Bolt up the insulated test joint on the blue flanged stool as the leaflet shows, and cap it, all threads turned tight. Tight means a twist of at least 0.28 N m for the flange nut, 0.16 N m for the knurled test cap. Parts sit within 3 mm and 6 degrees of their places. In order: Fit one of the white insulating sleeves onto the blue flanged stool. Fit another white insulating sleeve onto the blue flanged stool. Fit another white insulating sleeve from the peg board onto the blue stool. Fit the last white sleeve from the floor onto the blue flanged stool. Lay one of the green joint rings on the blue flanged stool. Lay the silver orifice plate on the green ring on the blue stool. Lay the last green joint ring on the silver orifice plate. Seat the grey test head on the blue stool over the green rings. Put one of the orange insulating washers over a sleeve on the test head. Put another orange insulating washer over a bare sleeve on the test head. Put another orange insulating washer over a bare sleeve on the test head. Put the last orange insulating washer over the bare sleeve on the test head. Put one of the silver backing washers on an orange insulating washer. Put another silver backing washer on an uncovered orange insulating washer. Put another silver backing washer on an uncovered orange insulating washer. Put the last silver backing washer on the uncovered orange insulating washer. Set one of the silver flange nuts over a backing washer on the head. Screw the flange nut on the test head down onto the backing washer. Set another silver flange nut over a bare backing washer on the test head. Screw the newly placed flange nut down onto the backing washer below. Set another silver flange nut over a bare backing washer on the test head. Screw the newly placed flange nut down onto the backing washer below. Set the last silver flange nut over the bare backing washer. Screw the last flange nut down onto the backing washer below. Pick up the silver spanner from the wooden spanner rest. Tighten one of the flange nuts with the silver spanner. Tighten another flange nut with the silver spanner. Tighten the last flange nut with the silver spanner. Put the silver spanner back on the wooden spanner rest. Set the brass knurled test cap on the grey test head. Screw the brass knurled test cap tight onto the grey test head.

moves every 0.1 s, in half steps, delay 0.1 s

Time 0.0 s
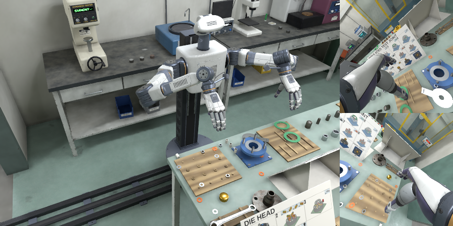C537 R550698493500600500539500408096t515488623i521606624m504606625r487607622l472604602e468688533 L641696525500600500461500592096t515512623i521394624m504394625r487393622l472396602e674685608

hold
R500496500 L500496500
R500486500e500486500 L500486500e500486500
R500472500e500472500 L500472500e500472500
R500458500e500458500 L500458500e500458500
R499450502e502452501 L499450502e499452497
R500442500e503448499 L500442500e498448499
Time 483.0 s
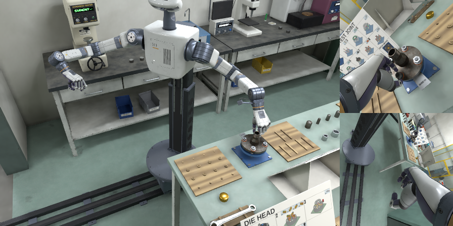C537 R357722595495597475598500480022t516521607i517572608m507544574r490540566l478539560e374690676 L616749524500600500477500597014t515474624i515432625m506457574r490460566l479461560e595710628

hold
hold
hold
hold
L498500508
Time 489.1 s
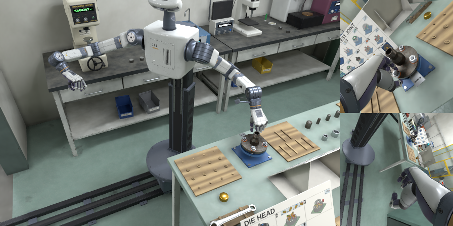C537 R357722595495597475598500480022t516521607i517572608m507544574r490540566l478539560e374690676 L612749527500600500477500597017t515474624i515428626m506457574r490460566l479461560e593709632

L499502524i500508498
L508502526i500509498
L516500523i500508499
L524500518i499505499
L527500509i499500500
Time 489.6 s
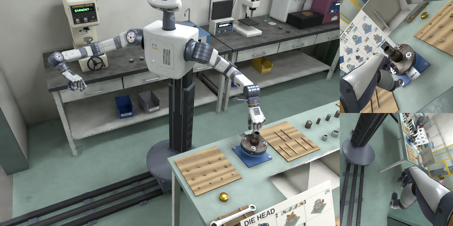C537 R356722595495597475598500481022t516521607i517572608m507544574r490540566l478539560e374690675 L612749532500600500477500597012t515474624i516437624m506457574r490460566l479461560e591707637

L524502501i499497501
L521500493i499496501
L519500489i499494501
L513500482i499494501
L510502480
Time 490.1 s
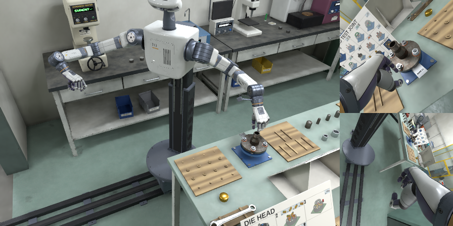C537 R356722595495597475598500481022t516521607i517572608m507544574r490540566l478539560e374690675 L618749532500600500477500597014t515474624i515433625m506457574r490460566l479461560e594706634

L499500479
L492500480
L485500484i500501500
L482500487
L489500486
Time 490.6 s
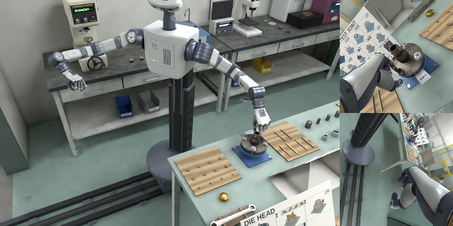C537 R356722595495597475598500481022t516521607i517572608m507544574r490540566l478539560e374690676 L617749527500600500477500597015t515474624i514431626m506457574r490460566l479461560e595708631

L495500482i501502500
hold
hold
L500500500
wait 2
L500504500500458500500e464544487
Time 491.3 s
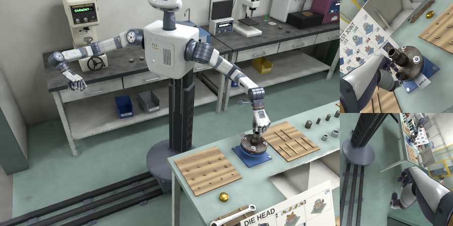C537 R357722595495597475598500481022t516521607i517572608m507544574r490540566l478539560e374690676 L616749525500600500477500597014t515474624i515432626m506457574r490460566l479461560e596709629

L498504499500420500500t500495500i500506500
L496502498500428500500
Lt500495500i500506500
Lt500496500i501507500
Lt500493498i501510497
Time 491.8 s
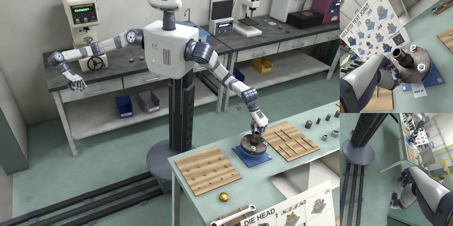C537 R356722595495597476598500481022t516521607i517572608m507544574r490540566l478539560e374690676 L615750524500600500442500581008t515470625i515437626m506457574r490460566l479461560e588719624

L502502501500500500500t502476491i504525489m500500498r500500498l500500498
Lt505462481i508537478m500500497r500500497l501500497
Lt506458477i506540474m500500497r500500497
Lt509458477i503540474m500500497r500500497l501499497
L501500503500510500500t512458477i507540475m500500497r500500497
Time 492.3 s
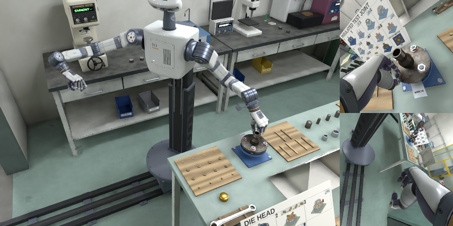C537 R356722595495597475598500480022t516521607i517572608m507544574r490540566l478539560e374690676 L615750524500600500442500581003t510467624i517441625m506457571r490460563l479461557e588720624

L503500504500520500500m500500497r500500497l500500498
L503500504500528500500t513459477m500500497r500500497l500500498
L504500502500530500500
L504500502500530500500m500500497r500499497l500499498
L502500501500528500500
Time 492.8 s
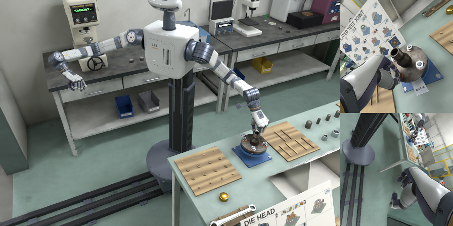C537 R356722595495597475598500481022t516521607i517572608m507544574r490540566l478539560e374690675 L615750524500600500455500590003t513467624i516440625m506457567r490460559l479460554e591715627

L502500501500528500500
L502500501500528500500m500499498r499499499l500499499
L500500500500518500500
L500500500500508500500
Lm500499499r500498499
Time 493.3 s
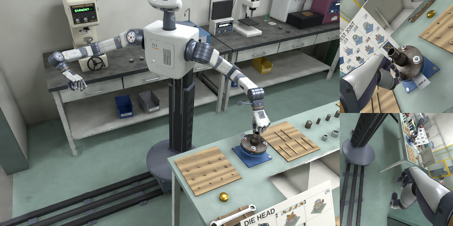C537 R357722595495597475598500481022t516521607i517572608m507544574r490540566l478539560e374690675 L616750525500600500476500597004t517466624i516440625m507456563r490458556l478459552e596709629

Lt504468485i507533483r500499499
Lt501488496i502512496r500501500
Lt500501500i500499500m500501501
Lt500503500i500497500
Lt501504500i500495500
Lt499507500i499493500m500501505r500502502l501502502
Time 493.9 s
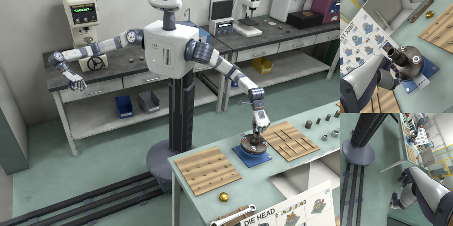C537 R356722595495597475598500481022t516521607i517572608m507544574r490540566l478539560e374690676 L616750525500600500477500597008t517470624i515436626m507456563r490459556l478458551e596709629

Li499495500m500501504r500501506l501503503
Lt498503500i500499500m500500507l500501505
Lm500500505r500500504l500500504
Lt499499501m500500505r500500502l500501503
Lr500500502l501501502
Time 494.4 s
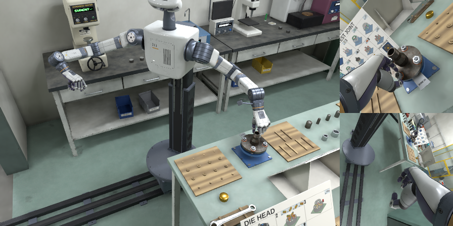C537 R356722595495597475598500480022t516521607i517572608m507544574r490540566l478539560e374690676 L616750525500600500477500597016t516475624i515432626m507457571r490460563l478461557e596709629

Lt500499500m500500502r500500502
Lr500500502l500500501
Lr500500502
Ll500499501
hold
L500500500500476500500
L500502500500436500500
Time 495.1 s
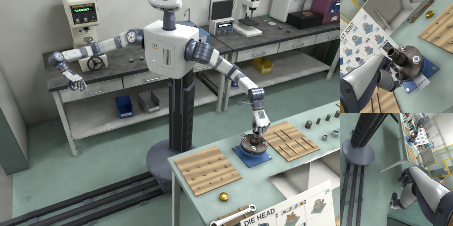C537 R357722595495597475598500481022t516521607i517572608m507544574r490540566l478539560e374690676 L616750525500600500473500596014t515474624i515432626m507457574r490460566l479461559e595710629

L498502499500400500500
L498500499500386500500
L499496497501406498500t500496500i500505500
L499498497501446498500
Lt499496500i500506500
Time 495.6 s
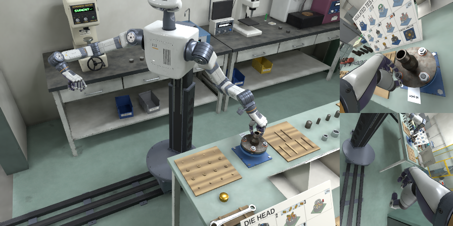C537 R356722595495597476598500480022t516521607i517572608m507544574r490540566l478539560e374690676 L615750524500600499415500553010t516471624i515435626m507457574r490460566l479461559e581728616

Lt499496500i500506500
L501500503t500493498i501509497
Lt502476491i504524490m500500498r500499498l500500498
Lt505462481i508537479m500500497r500500497
Lt505459478i509539476m500500497r500500497l501500497
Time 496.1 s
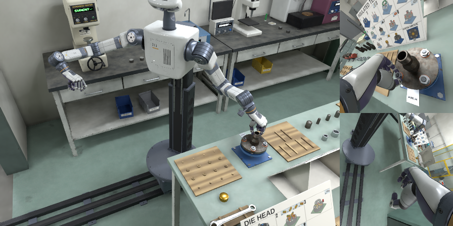C537 R356722595495597475598500480022t516521607i517572608m507544574r490540566l478539560e374690676 L616750524500600500415500552005t516468624i515439625m507457572r490460564l478461558e581728616

L500500500500506500500t505459478i509540476m500500497r500500497
L500500500500518500500m500500497r500500497l501499498
L500500500500528500500m500500497r500500497l501499498
L502500501500534500500m500500497r500500497l500500498
L502500501499534502500m500500497l500500498
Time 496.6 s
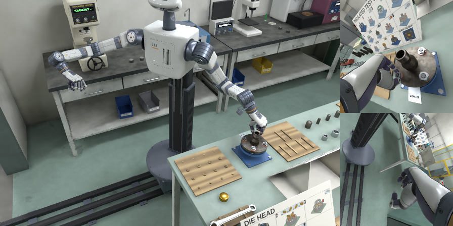C537 R356722595495597475598500481022t516521607i517572608m507544574r490540566l478539560e374690676 L615750525500600500424500565004t515467624i516439625m507457567r490460560l479460554e583725620

L502500501499534502500m500500497r500499497l500500498
L500500500500532500500
L500500500500532500500m500499498l500499498
L500500500500534500500
L502500501500534500500m500499498r500499499
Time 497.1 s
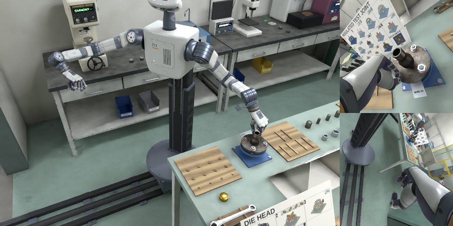C537 R357722595495597475598500481022t516521607i517572608m507544574r490540566l478539560e374690675 L615750525500600500445500584004t515467623i516439625m507456564r490459557l478459551e589718625

L502498501500534500500
L502498501500532500500
L502500501500532500500r499499499l500499500
L500500500500532500500e521474508
L500498500500528500500e512486503
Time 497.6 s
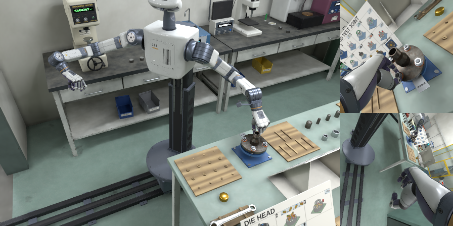C537 R356722595495597475598500481022t516521607i517572608m507544574r490540566l478539560e374690676 L615750525500600500470500595004t515467623i516439625m507455562r490458556l478458551e595711628

hold
hold
hold
Lt503478492i504522491
Lt500501500i500501500
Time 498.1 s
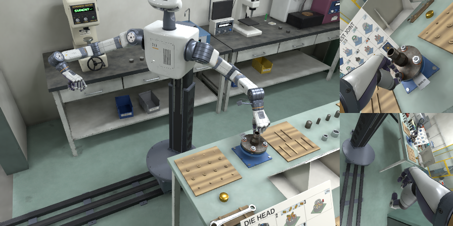C537 R356722595495597475598500480022t516521607i517572608m507544574r490540566l478539560e374690676 L616750524500600500477500597005t515467624i516439625m507455562r490458556l478458551e595710628

Lt500502500i500498500
L502500501t500503500i500496500
Lt500506500i500494500m500500502r500501502l500501501
Li500494500m500501507r501503503l501502505
Lt500503500i500498500m499502508r500501506l500501503
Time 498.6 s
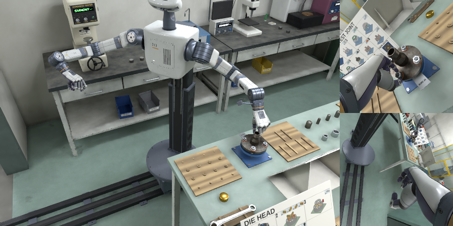C537 R357722595495597475598500481022t516521607i517572608m507544574r490540566l478539560e374690676 L616750525500600500477500597015t515474624i515432625m507456565r490459558l478459553e595710628

Lm499501507r500501504l501501505
Lm499500505r500500503l501501504
Lm500500502r500500502
Lm500500502r500500502l500500502
Lr500500502
Lm500499501r500500502l500500501
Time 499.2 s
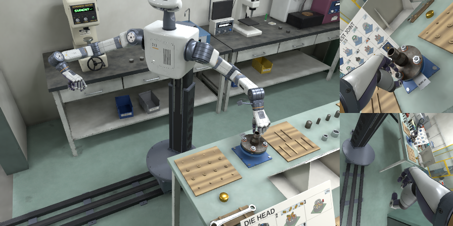C537 R357722595495597475598500481022t516521607i517572608m507544574r490540566l478539560e374690676 L616750525500600500477500597015t515475624i516432625m506457574r490460565l478461559e595710628

Lm500499501r500500502
hold
L500496500
L500480500
L498462499e504500495
L500466500e500504496
hold
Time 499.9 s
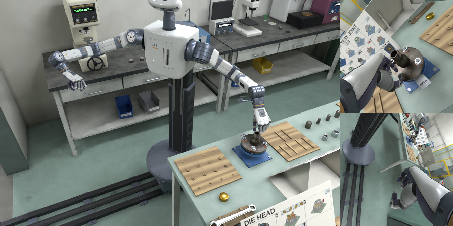C537 R357722595495597475598500480022t516521607i517572608m507544574r490540566l478539560e374690676 L616745525500600500477500597015t515475624i516432625m506456574r490460566l479461559e596710628

hold
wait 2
Lt500501501i500498501m500500501
Lt500509502i500489502m499499511
Lt500522502i503476502m499491532
Lt500531499i507469498m498462546
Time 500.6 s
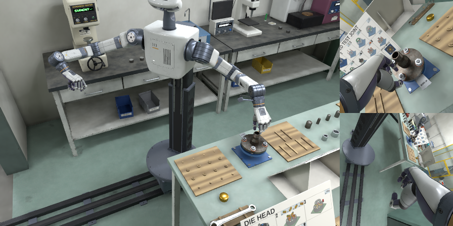C537 R356722595495597475598500480022t516521607i517572608m507544574r490540566l478539560e374690676 L616745525500600500477500597024t515480625i516424627m506457582r490460566l479461559e596710628

Lt501528497i506476497m501441536
Li505486497m501456516
Lm501473502
hold
Li501500500
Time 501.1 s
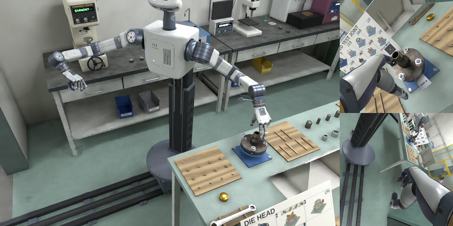C537 R357722595495597475598500481022t516521607i517572608m507544574r490540566l478539560e374690676 L616745525500600500477500597096t515512623i523394624m506400625r490460566l479461559e596710628

L503492504e498504499
L512474508e495510497
L516450508e498510490
L514426502e504516473
L500426482t500496501i500503501m500502500e518512458
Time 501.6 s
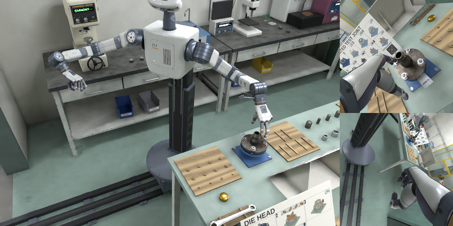C537 R356722595495597475598500481022t516521607i517572608m507544574r490540566l478539560e374690675 L618738526500600500477500597096t516512623i524395625m506394625r490460566l479461559e595712625

L481448451500498500500t500483504i499509503m500508501r500499498l500500498
L466476424t499494501i500505500m500505500r500499500l500501500
L458494411500496500500t499499500i500501500m501500500r500500501l500500501
L456498406500496500500t500490501i500502501m500504500r500500499l501500500
L456500408500496500500t500499500i500502500m500504500r500500501l501500500
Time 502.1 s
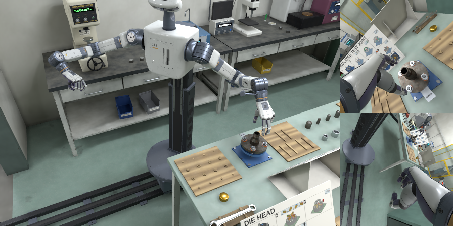C537 R357722595495597475598500481022t516521607i517572608m507544574r490540566l478539560e374690675 L613729513500600500475500597088t515504625i523402626m506399626r490459566l478461559e601714612

L457500409500496500500t500499499i500502499
L456500408500496500500i500502499m500504500r500500501
L456500406500496500500t500498499i500507499m500504499
L456498406498496499500t500497500i500504500m500504500
L456500406498496499500t500495500i500501500
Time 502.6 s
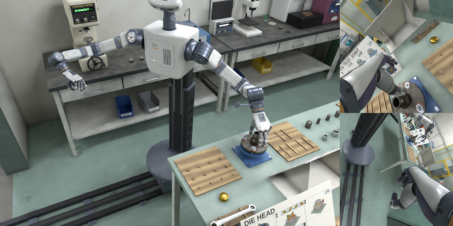C537 R357722595495597476598500481022t516521607i517572608m507544574r490540566l478539560e374690675 L601729488500600501472499596076t515499624i523409626m506407625r490460566l479461559e606714584

L456500408500496500500t501482500i500507501m500509500r500500498l500499498
L456500408499496502500t500497500i500504500m500504500r500501500l500500501
L456498408t500498500i500509500m500505500l500500501e499472409
L456500408498496499500t499498499i500509499m500505500r500500501
L456500406498496499500t500498500i500503500
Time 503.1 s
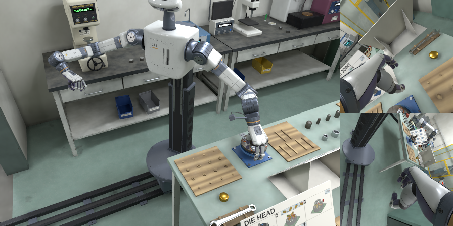C537 R357722595495597476598500481022t516521607i517572608m507544574r490540566l478539560e374690675 L590729466500600501469499595060t515491625i523416626m506414626r490460566l479461560e606708561

L456504408t500497500i500505500m500505500
L456510408499496502500t500496500i500505500m500505500
L456520412m500505500
L459532414498496499500t500496500i500504500m500505500
L460542417498496499500t500496500i500503500m500505500
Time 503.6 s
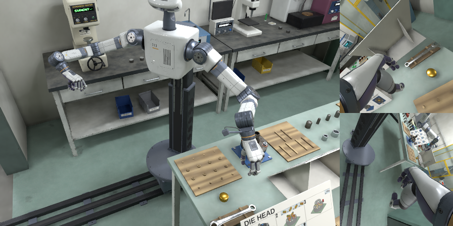C537 R356722595495597476598500481022t516521607i517572608m507544574r490540566l478539560e374690675 L579732444500600501465499594046t515484624i523425626m506422625r490460566l479461560e598703541

L459548418t500496500m500504500
L457550419499496502500t500496500i500502500m500504500
L457552419t500496499i500503499m500503499
L458552422497496501500t501485497i500509498m500508498r500500498l500500498
L462548426t500495499i500503499m500503499r500500499l500500499
